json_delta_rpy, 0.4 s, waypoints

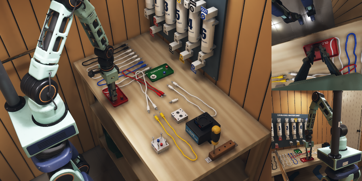R 357 117 888, 0 0 -100, 1 100 0, 23. Base. Camera -32 -977 2037, 31 64 -70, 86 -50 -9

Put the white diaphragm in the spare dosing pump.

{"arm": {"position": {"x": 36.2, "y": 3.8, "z": 72.0}, "rotation": {"roll": -0.2, "pitch": 0.2, "yaw": 0.1}, "grip": 0.19}, "base": {"forward": -0.1, "left": -0.2, "turn_left": 0.0}}
